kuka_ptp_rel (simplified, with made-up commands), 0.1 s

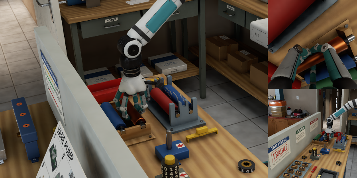R joints 0 55 74 0 50 0, 713 3 46, 0 0 -100, 100 0 0, 53, tips 0 -11 142, 13 -11 143, 25 39 146, -25 39 146, -13 -11 143. Torso joints 751. Base. Camera 1151 1349 844, -28 -85 -45, -93 35 -8

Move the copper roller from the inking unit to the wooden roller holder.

PTP_REL {A1 0.00, A2 0.04, A3 -0.06, A4 0.00, A5 0.03, A6 0.00}
GRIP(70.1)
